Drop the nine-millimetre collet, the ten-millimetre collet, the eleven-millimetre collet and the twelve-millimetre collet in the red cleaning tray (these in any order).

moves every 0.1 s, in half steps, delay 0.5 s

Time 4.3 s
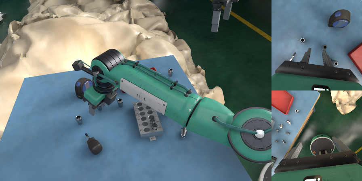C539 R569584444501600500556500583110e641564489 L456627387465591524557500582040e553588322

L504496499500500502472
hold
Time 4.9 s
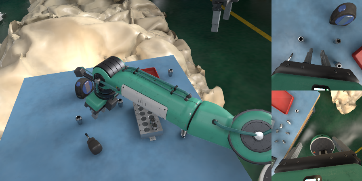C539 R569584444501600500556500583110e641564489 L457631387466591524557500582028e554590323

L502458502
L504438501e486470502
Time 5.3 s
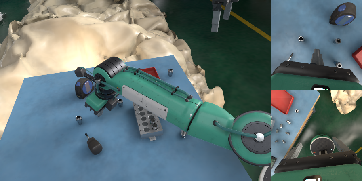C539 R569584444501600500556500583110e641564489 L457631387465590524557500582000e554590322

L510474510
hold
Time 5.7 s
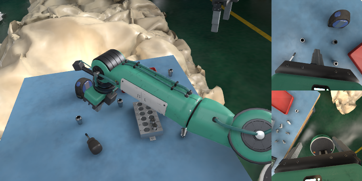C539 R569584444501600500556500583110e641564489 L457626387465590524557500582000e553587321

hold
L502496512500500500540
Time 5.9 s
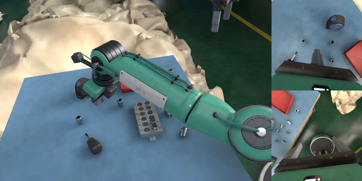C539 R569584444501600500556500583110e641564489 L457619388465590524557500582000e552585321

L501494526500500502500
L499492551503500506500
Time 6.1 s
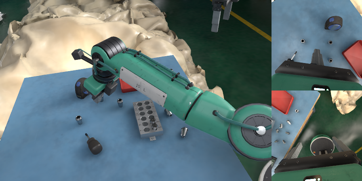C539 R569584444501600500556500583110e641564489 L458617389465590524557500582000e552585321

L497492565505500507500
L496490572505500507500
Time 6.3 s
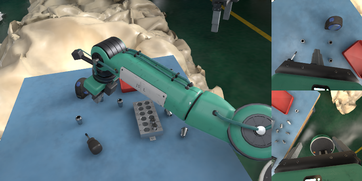C539 R569584444501600500556500583110e641564489 L458617389465590524557500582000e552585321

L497490563503500508500
L500494545503500508500
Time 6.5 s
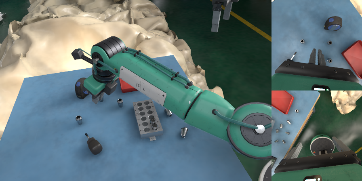C539 R569584444501600500556500583110e641564489 L457617390465590524557500582019e552585322

L501494528
hold
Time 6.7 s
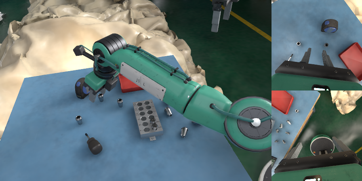C539 R569584444501600500556500583110e641564489 L457617396463589526557500582040e551584325

hold
hold
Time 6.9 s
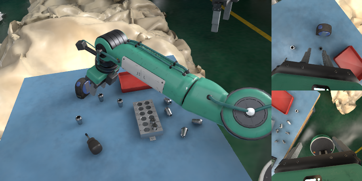C539 R569584444501600500556500583110e641564489 L456616403461588527557500582040e551583331

hold
L504508501
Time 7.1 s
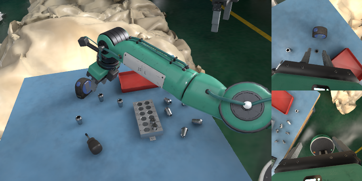C539 R569585444501600500556500583110e641564489 L456616407459587528557500582040e552583335

L504522501
L504542499
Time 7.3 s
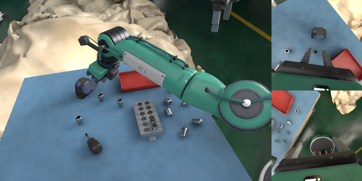C539 R569584444501600500556500583110e641564489 L456616408459587528557500582040e552582336

L502550500
L502550500
L504540499500500500488
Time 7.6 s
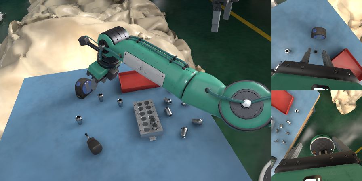C539 R569584444501600500556500583110e641564489 L456616408459587528557500582040e552583336

L504524499
L504514499
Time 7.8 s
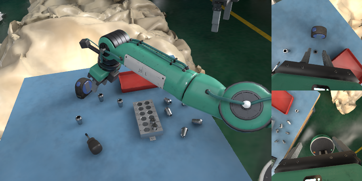C539 R569584444501600500556500583110e641564489 L456619409459587528557500582040e552584336

hold
hold
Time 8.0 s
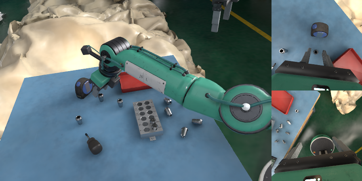C539 R569584444501600500556500583110e641564489 L456625409459587528557500582040e553586337

hold
L504496499500500502472
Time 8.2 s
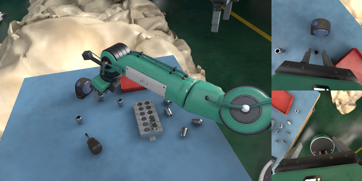C539 R569584444501600500556500583110e641564489 L456629409459587528557500582029e554587337

hold
hold
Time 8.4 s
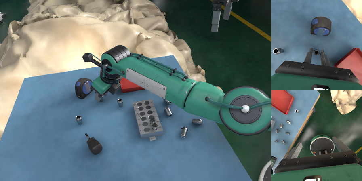C539 R569584444501600500556500583110e641564489 L456630409459587528557500582028e554588337

hold
L502492502
L502480502
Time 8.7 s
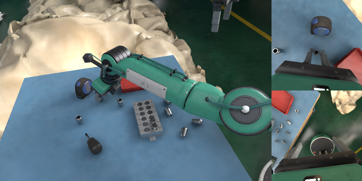C539 R569584444501600500556500583110e641564489 L456631409459587528557500582028e554588337

L504458501
L506438499
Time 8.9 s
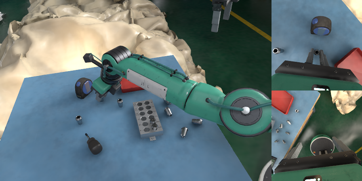C539 R569584444501600500556500583110e641564489 L456631408459586528557500582020e554589337

L509436503
L511452506
L512472508
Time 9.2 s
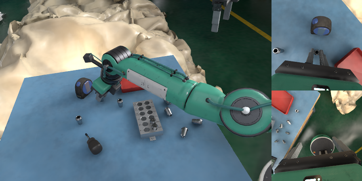C539 R569584444501600500556500583110e641564489 L456631409459587528557500582019e554588337

hold
hold
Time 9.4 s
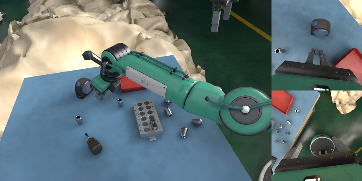C539 R568585444501600500556500583110e641564489 L456627409459587528557500582019e554587337

hold
L516496507
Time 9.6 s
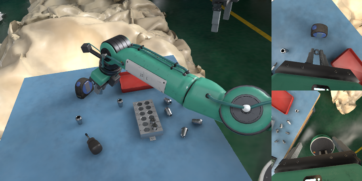C539 R569584444501600500556500583110e641564489 L456621409458586528557500582019e553585336

L531494517e501504496
L554494531
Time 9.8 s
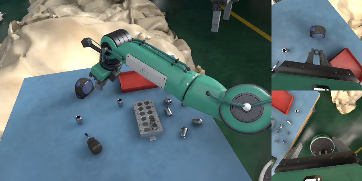C539 R569584444501600500556500583110e641564489 L457618410458586528557500582019e553585336

L574492542
L588494552
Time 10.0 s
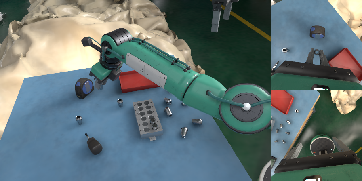C539 R569584444501600500556500583110e641564489 L457617410459587528557500582019e553585336

L591492553
L593494555
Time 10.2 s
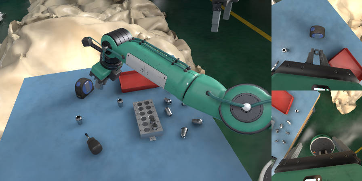C539 R569584444501600500556500583110e641564489 L458617410459587528557500582019e553585336

L593494555
L591500553
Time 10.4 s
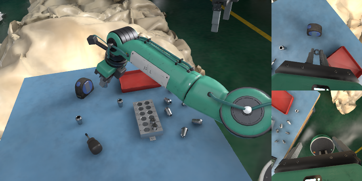C539 R569584444501600500556500583110e641564489 L463617413458586528557500582019e553586334

L584508550
L568530539
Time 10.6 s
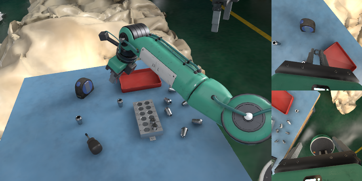C539 R569584444501600500556500583110e641564489 L472616418458586528557500582019e554590333

L545546527e514524510
L522550510
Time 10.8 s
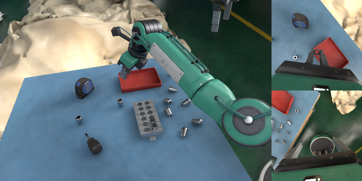C539 R569584444501600500556500583110e641564489 L481616423458586528557500582019e555593333

L509544503
R502498500 L504532499
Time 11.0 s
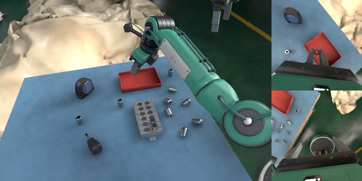C539 R569584444501600500556500583110e641564489 L491616429458586528557500582019e557595334

L502518500502500500516
L502506500
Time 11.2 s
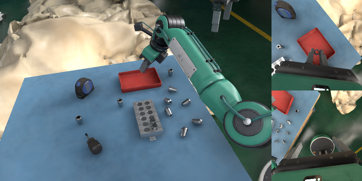C539 R569584444501600500556500583110e641564489 L498619433458586528557501582019e558598336

L502500500500500500500
hold
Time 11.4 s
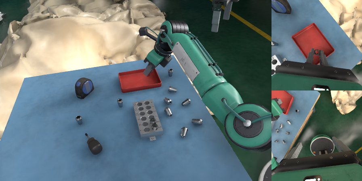C539 R569584444501600500556500583110e641564489 L501624435458587528557501582019e560600336

hold
hold
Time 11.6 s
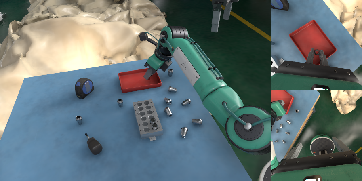C539 R569584444501600500556500583110e641564489 L501629435459587528557500582019e560602336

L502480500
L502460498500500500504
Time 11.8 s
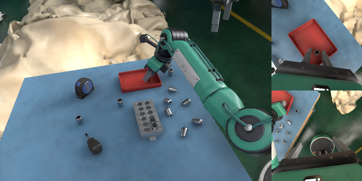C539 R569584444501600500556500583110e641564489 L501630435459587529557500582035e561603335

L491440485
L478436467498500498500
L457452439497500496500
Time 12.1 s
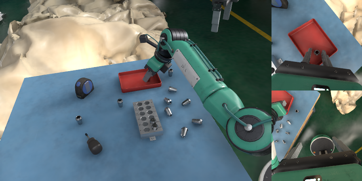C539 R569584444501600500556500583110e641564489 L501630435459587528557500582035e561603336

L443474417497500494500
L434492404497500494500
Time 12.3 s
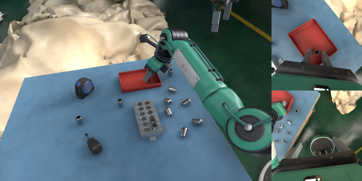C539 R568585444501600500556500583110e641564489 L501629435459587528557500582035e561602336

L434498404495500495500e488476453
L438500411495500495500
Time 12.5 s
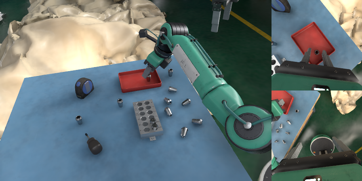C539 R569585444501600500556500583110e641564489 L500623434459587529557500582039e559600335

L445498420497500494500
L461498442
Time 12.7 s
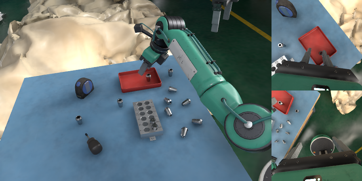C539 R569584444501600500556500583110e641564489 L496617428460587528557500582039e557597333

L475500462498498498500
L491498483
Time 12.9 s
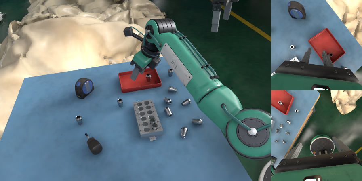C539 R568584444501600500556500583110e641564489 L489617418462588527557500582039e556596327

hold
hold
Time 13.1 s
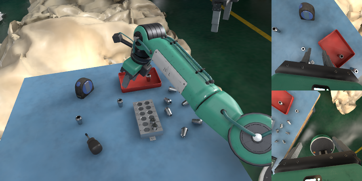C539 R568584444501600500556500583110e641564489 L483617411463589525557500582039e555593322

hold
L502508502
